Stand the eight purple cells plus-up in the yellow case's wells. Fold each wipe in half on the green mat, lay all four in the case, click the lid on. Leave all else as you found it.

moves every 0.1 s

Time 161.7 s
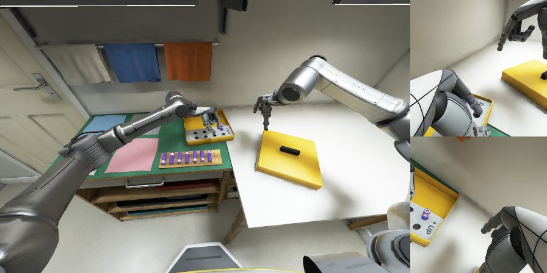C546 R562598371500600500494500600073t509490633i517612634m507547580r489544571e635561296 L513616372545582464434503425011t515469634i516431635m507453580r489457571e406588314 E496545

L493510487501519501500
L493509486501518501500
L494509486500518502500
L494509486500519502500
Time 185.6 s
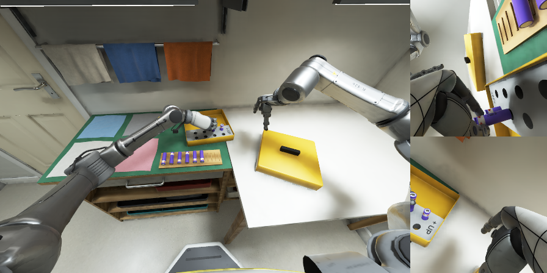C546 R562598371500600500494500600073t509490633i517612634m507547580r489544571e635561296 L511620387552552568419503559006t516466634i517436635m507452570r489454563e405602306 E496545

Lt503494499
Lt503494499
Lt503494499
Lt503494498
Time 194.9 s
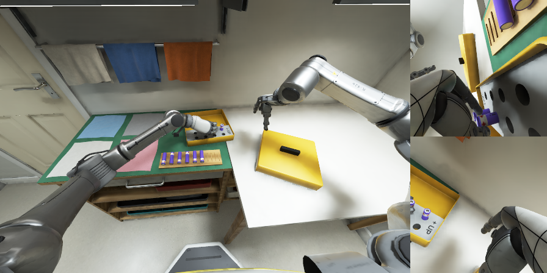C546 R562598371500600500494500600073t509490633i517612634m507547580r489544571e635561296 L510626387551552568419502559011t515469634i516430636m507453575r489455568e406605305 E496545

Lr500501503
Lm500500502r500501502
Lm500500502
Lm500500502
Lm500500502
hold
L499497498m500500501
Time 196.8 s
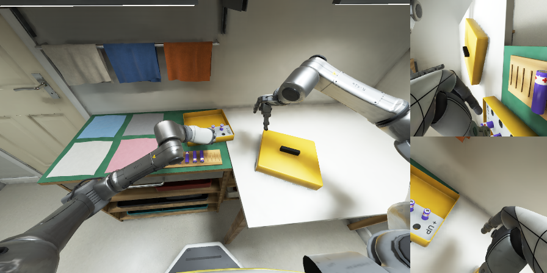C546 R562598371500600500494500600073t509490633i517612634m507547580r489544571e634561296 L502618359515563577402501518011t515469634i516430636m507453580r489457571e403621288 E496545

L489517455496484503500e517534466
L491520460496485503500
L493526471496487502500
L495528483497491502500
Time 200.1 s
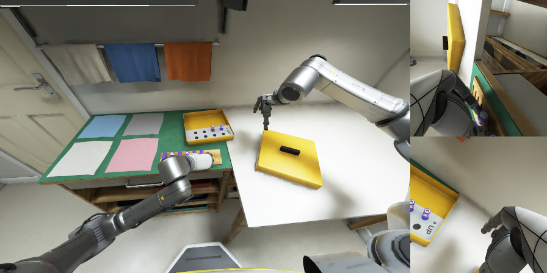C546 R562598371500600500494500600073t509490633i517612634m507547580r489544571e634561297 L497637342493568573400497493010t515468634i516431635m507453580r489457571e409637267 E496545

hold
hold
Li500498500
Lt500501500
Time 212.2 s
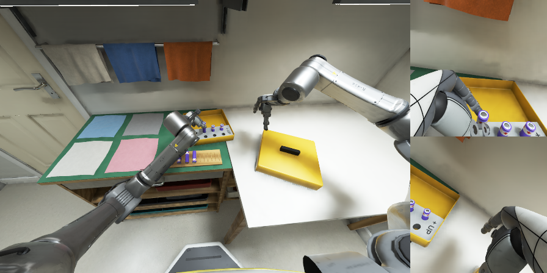C546 R562598371500600500494500600073t509490633i517612634m507547580r489544571e634561296 L497620386563573526537500407005t516465634i517435636m507452569r489454562e426628290 E496545

L499500499
hold
L499499499
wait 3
L500498498
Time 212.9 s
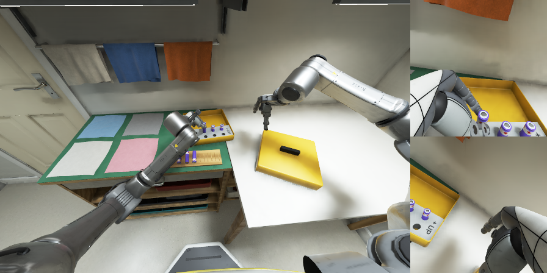C546 R562598371500600500494500600073t509490633i517612634m507547580r489544571e634561296 L497620386563573526538500407005t516465634i517435636m507452569r489454562e426628290 E496545

hold
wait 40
L498499499
L498499500
hold
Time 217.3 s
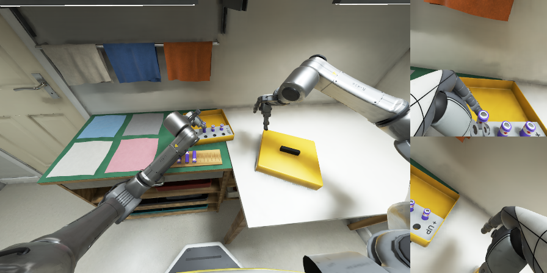C546 R562598371500600500494500600073t509490633i517612634m507547580r489544571e634561296 L497620386563573526538500407005t516465634i517435636m507452569r489454562e426628290 E496545

hold
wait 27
L499500499
L499501498
L500503498
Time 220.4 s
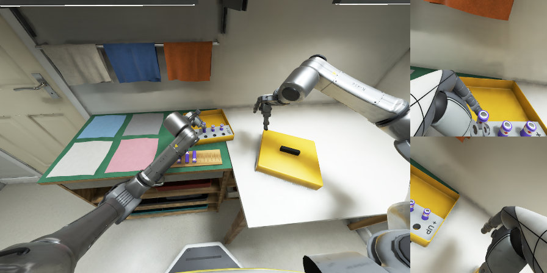C546 R562598371500600500494500600073t509490633i517612634m507547580r489544571e634561296 L497621386563573526538500407005t516465634i517435636m507452569r489454562e426628290 E496545

L500503499
L499505499
L499506499
L499507498
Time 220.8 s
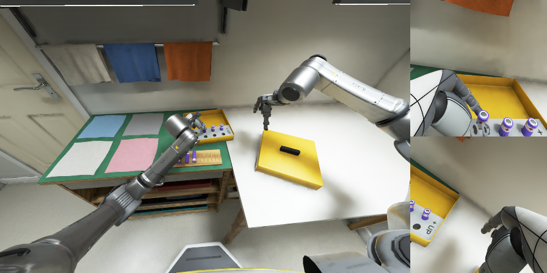C546 R562598371500600500494500600073t509490633i517612634m507547580r489544571e634561296 L498623386564573526537500407005t516465634i517435636m507452569r489454562e426629288 E496545

L499507498
L499507499
L499506499
L499503499
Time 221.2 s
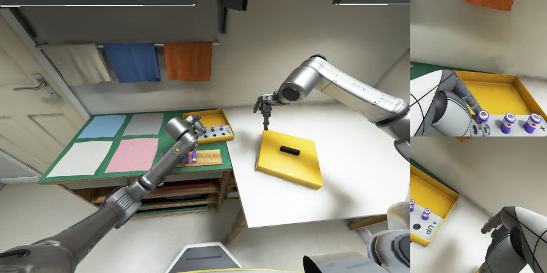C546 R562598371500600500494500600073t509490633i517612634m507547580r489544571e634561296 L497626386563573526537500407005t516465634i517435636m507452569r489454562e426630287 E496545

hold
L499499499
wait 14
Lt502494499i501506499m500500501
Lt500498499i500502499
Lt500501500i500500499m500500499
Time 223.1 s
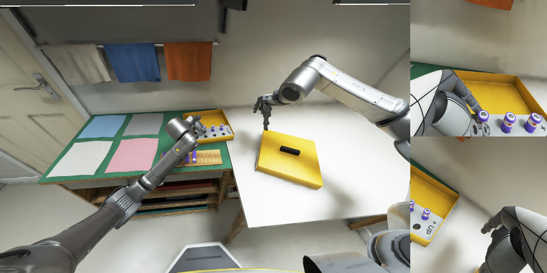C546 R562598371500600500494500600073t509490633i517612634m507547580r489544571e634561296 L497627386563573526538500407006t516465634i517434636m507452570r489454562e426630287 E496545

Li500499500m500500499
Lt500501500i500499500
Lt500501500i500499500
Lt500502500i500498500
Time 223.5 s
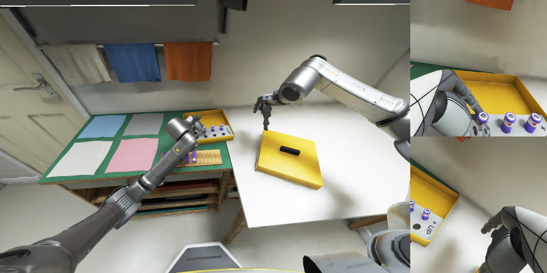C546 R562598371500600500494500600073t509490633i517612634m507547580r489544571e634561296 L497627386563573526538500407009t516467634i517433636m508452569r489454562e426630287 E496545

Lt500502500
Lt500501500i500498500m500501503r500501503
Lm500502505r500501505
Lm499502505r500502507
Lm499500507
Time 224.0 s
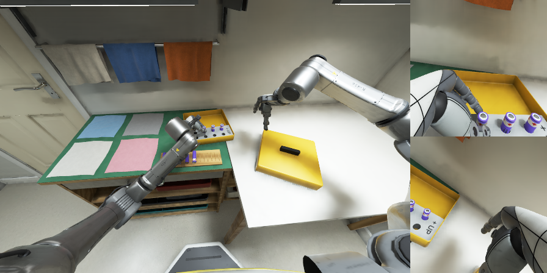C546 R562598371500600500494500600073t509490633i517612634m507547580r489544571e634561296 L497627386563573526538500407010t515469634i517430636m507454574r489455567e426630287 E496545

Lr500501504
hold
Li499500500m500499502
hold
Lm500500501
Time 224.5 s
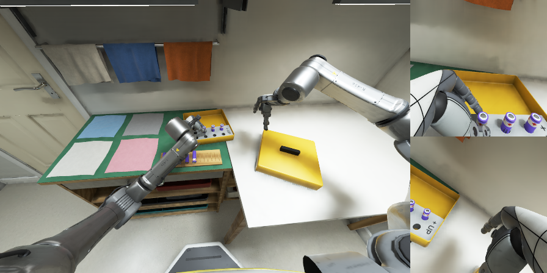C546 R562598371500600500494500600073t509490633i517612634m507547580r489544571e634561296 L497627386563573526538500407011t515469634i516430636m507453580r489456571e426630287 E496545

L499495499
L498489498
L497482497501501500500e495493508
L496478497501502501500
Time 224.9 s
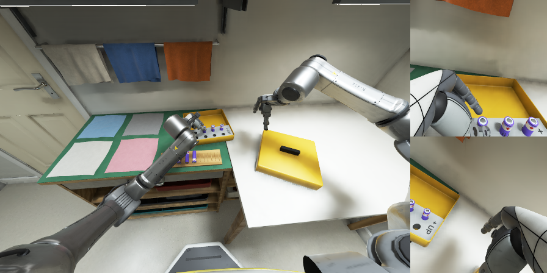C546 R562598371500600500494500600073t509490633i517612634m507547580r489544571e634561296 L497622386563573526537501407011t515469634i516430636m507453580r489456571e425629288 E496545

L496481494503505505500
L497488491505508509500
L498492489507511512500
L499494488507512512500
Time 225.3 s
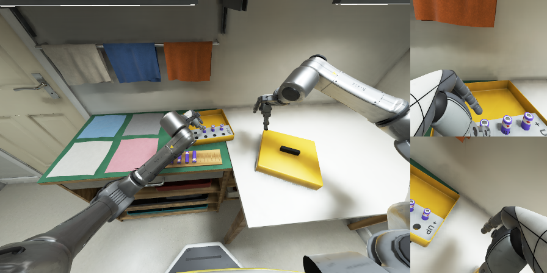C546 R562598371500600500494500600073t509490633i517612634m507547580r489544571e634561296 L496617382556579525525513404011t515469634i516430636m507453580r489456571e420626291 E496545

L498495488507512512500
L498496488507512512500
L499496488507512512500
L499495488507512512500
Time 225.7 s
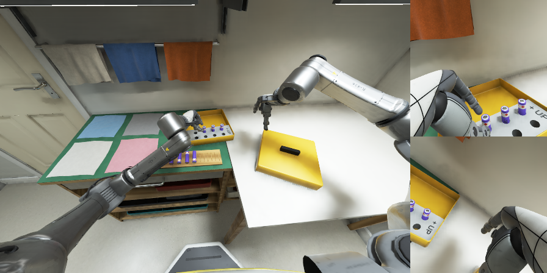C546 R562598371500600500494500600073t509490633i517612634m507547580r489544571e634561296 L495616378546586524505525403011t515469634i516430636m507453580r489456571e412622292 E496545

L499496488507512512500
L499496488507512512500
L499496488507512512500e481485506
L498495488507512512500
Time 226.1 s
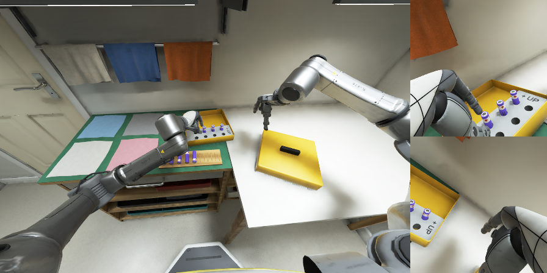C546 R562598371500600500494500600073t509490633i517612634m507547580r489544571e634561296 L494615373534590527483534408011t515469634i516430636m507453580r489456571e405617294 E496545

L498496488507512512500
L499497488507512512500
L499497487507512512500
L498499486507512512500
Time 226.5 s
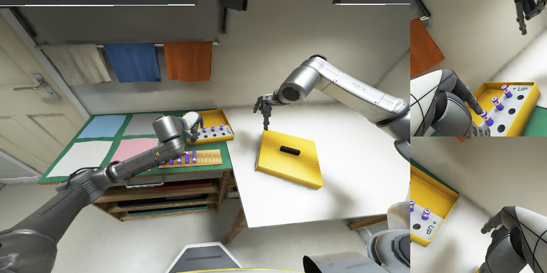C546 R562598371500600500494500600073t509490633i517612634m507547580r489544571e634561296 L494614369523592532461539416011t515469634i516430636m507453580r489456571e399612296 E496545

L498501485507512512500
L497503484507512512500
L497505483507512512500
L497506483507512512500
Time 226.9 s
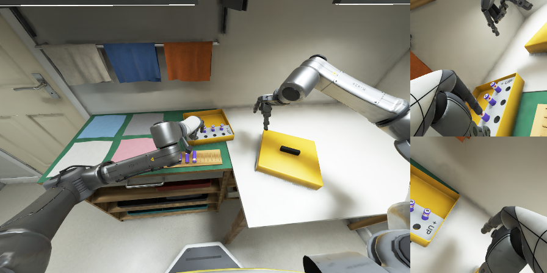C546 R562598371500600500494500600073t509490633i517612634m507547580r489544571e635561296 L493616363512591539441538429011t515469634i516430636m507453580r489456571e393607295 E496545

L497506483507511512500
L497505483507511512500
L497505483507512512500
L497506483507512512500
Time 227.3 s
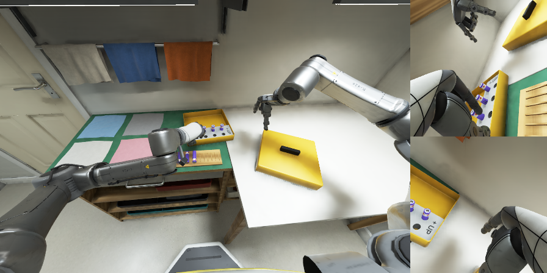C546 R562598371500600500494500600073t509490633i517612634m507547580r489544571e635561296 L491618356503588548424533444011t515469634i516430636m507453580r489456571e388604295 E496545

L497506483506512512500
L497506483506512512500
L497506483507512512500
L496506483507512512500e491486502
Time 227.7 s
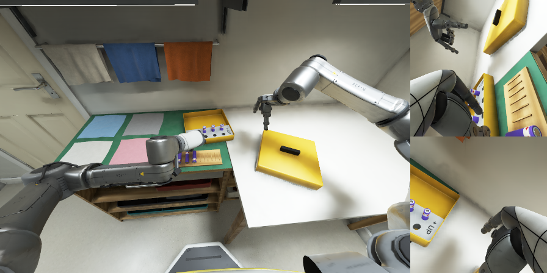C546 R562598371500600500494500600073t509490633i517612634m507547580r489544571e635561296 L490621350497582557411524461011t515469634i516430636m507453580r489456571e385600295 E496545

L496506483507512512500e491486502
L496506483507511512500e493488502
L497506483507511512500
L497507483507512512500
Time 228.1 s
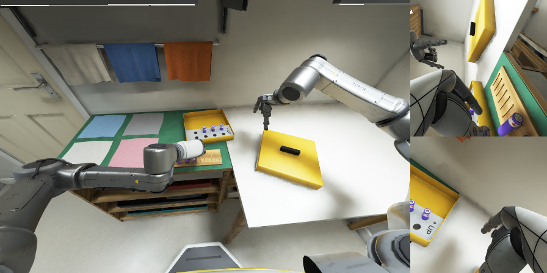C546 R562598371500600500494500600073t509490633i517612634m507547580r489544571e635561296 L489623344493575566403510479011t515469634i516430636m507453580r489456571e382595295 E496545

L497514486506511512500
L497522491506510511500
L499523496504508508500
L499519499502504504500
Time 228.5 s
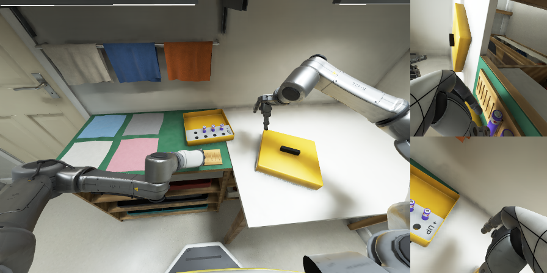C546 R562598371500600500494500600073t509490633i517612634m507547580r489544571e635561296 L488631341493569572400498492011t515469634i516430636m507453580r489456571e380595294 E496545

L499514500501502502500
L499510500
L499507499
L499507499
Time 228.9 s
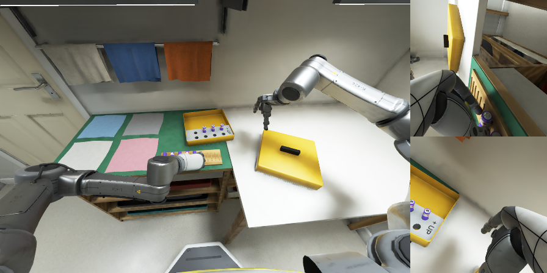C546 R562598371500600500494500600073t509490633i517612634m507547580r489544571e635561296 L488636341492568573400497493011t515469634i516430636m507453580r489456571e381597293 E496545

L499505500
hold
hold
hold
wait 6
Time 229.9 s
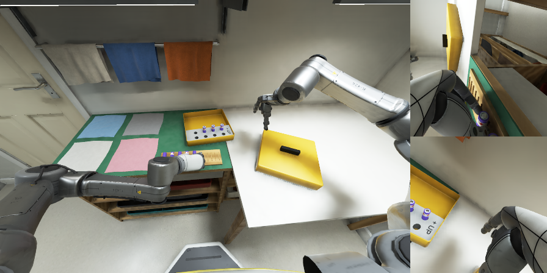C546 R562598371500600500494500600073t509490633i517612634m507547580r489544571e635561296 L488637341492568573400497493011t515468634i516430636m507453580r489456571e381598292 E496545

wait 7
Lt500499500i500503500
Lt501496500i501506500
Li501506500
Lt501496500i501506500
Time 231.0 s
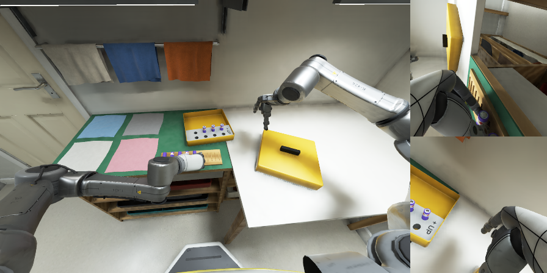C546 R562598371500600500494500600073t509490633i517612634m507547580r489544571e635561296 L488637341492568573400497493006t516466634i517434636m507453580r489456571e381598292 E496545

Lt500498500i500504499
Lt500493498i501509497m500500498r500500498
Lt501487496i502513495m500500496r500500497
Lt500492497i501508497r500500497
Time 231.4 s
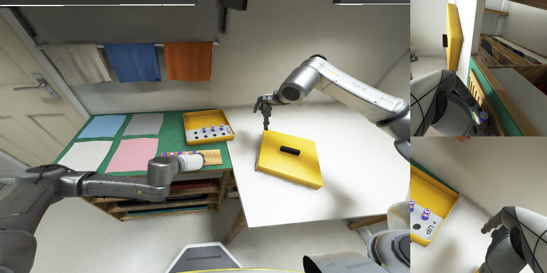C546 R562598371500600500494500600073t509490633i517612634m507547580r489544571e635561296 L488637341492568573400497493005t516466634i517436636m507453578r489456569e381598292 E496545

Lt500494498i501506498m500500497r500500497
Lt500494498m500500497r500500497
Lt500494498m500500497r500500497
Li501506498m500500497r500499497
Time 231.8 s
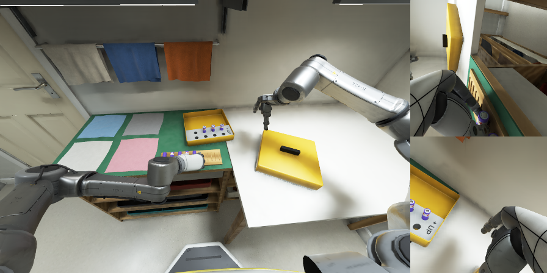C546 R562598371500600500494500600073t509490633i517612634m507547580r489544571e635561296 L488637341492568573400497493006t516466634i517436635m507453574r489456565e381598292 E496545

Lm500500497
hold
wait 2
L500493499
L500486499
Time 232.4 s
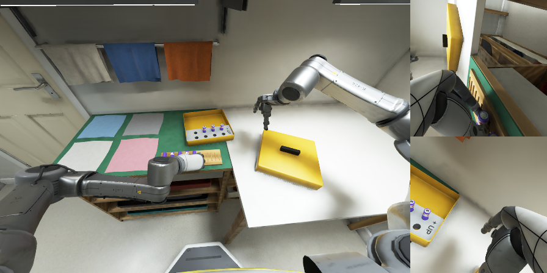C546 R562598371500600500494500600073t509490633i517612634m507547580r489544571e635561296 L488636341492568573400497493006t516466634i517436635m507453571r489455564e381598293 E496545

L499480501498497497500
L499477503496494493500
L500478504494491490500
L499482506493489488500e500500500
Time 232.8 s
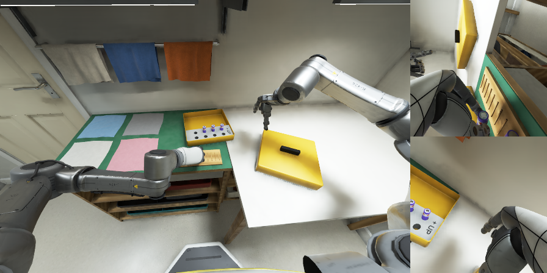C546 R562598371500600500494500600073t509490633i517612634m507547580r489544571e635561296 L488628343493573568401504485006t516466634i517436635m507453571r489455564e380595294 E496545

L499484506493488488500
L499484506493488488500
L499484506493488487500
L499485506493488487500
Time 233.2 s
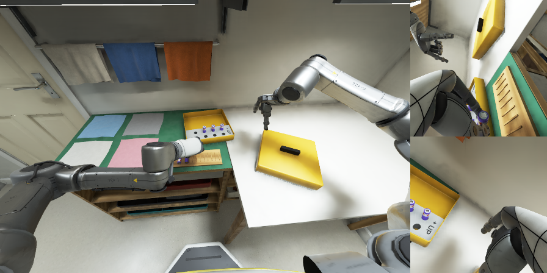C546 R562598371500600500494500600073t509490633i517612634m507547580r489544571e635561296 L488622345496581559408519467006t516466634i517436635m507453571r489455564e381597293 E496545

L498485506493488487500
L498485507493488488500
L498488508493488488500
L498491510493488487500
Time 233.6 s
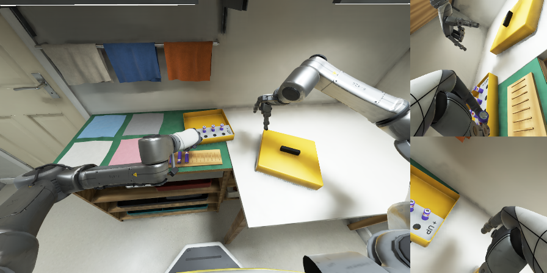C546 R562598371500600500494500600073t509490633i517612634m507547580r489544571e635561296 L487617348502587549419530449006t516466634i517436635m507453571r489455564e382600293 E496545

L498493511493488487500
L498494512493488488500
L498496512493488488500
L498496513493488487500
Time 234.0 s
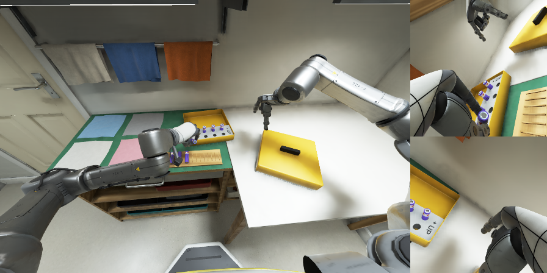C546 R562598371500600500494500600073t509490633i517612634m507547580r489544571e635561296 L487615353510591540436537433006t516466634i517436635m507453571r489455564e385605291 E496545

L498496513493488487500e507510497
L497496513493488488500
L497495512494488488500
L498496512493488487500
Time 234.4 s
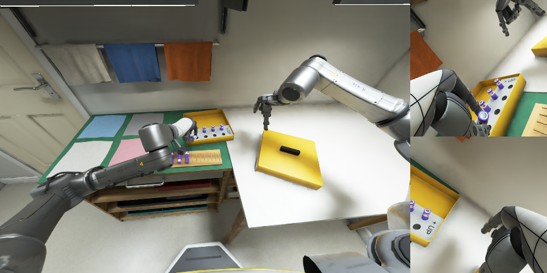C546 R562598371500600500494500600073t509490633i517612634m507547580r489544571e635561296 L487614359521592533455539419006t516466634i517436635m507453571r489455564e388609290 E496545

L497496512493488487500
L497496513493488488500
L497496512493488488500
L498497512493488488500t501492498m500500499r500499499
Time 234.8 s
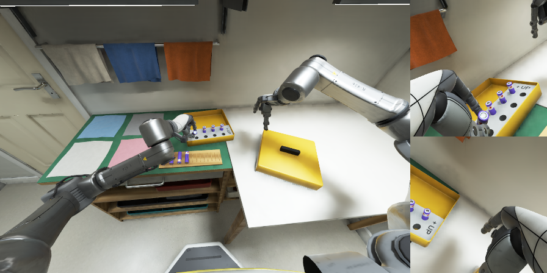C546 R562598371500600500494500600073t509490633i517612634m507547580r489544571e635561296 L486612364533591527477535409006t516466634i517436635m507453571r489455564e393614289 E496545

L498497512493488487500t501493499i501505499
L498496512493488487500
L497496512493488488500
L497497512493488488500i501507498
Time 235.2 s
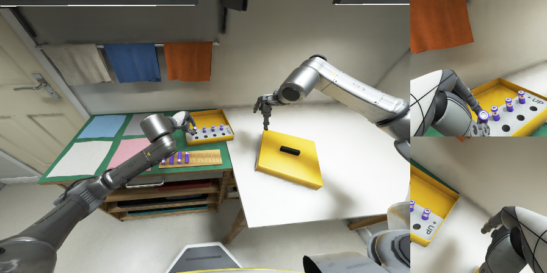C546 R562598371500600500494500600073t509490633i517612634m507547580r489544571e635561296 L486611369545586524499527404005t516465634i517435636m507452570r489454563e399619289 E496545

L497497512493488488500
L498497512493488487500e514507501
L497500515493488487500
L497504517493488488500
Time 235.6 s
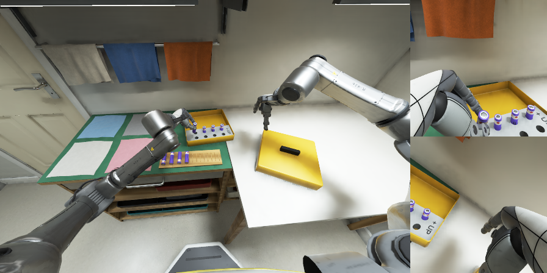C546 R562598371500600500494500600073t509490633i517612634m507547580r489544571e634561296 L486611375556579523519514403005t516465634i517435636m507453570r489454563e405622289 E496545

L497509520494489489500
L498513520495490490500t501493498i500508498
L498513514497493494500t502491497i501509497m500499499r500499499
L498512507498497497500t502490497i502511497m500499498r500499498
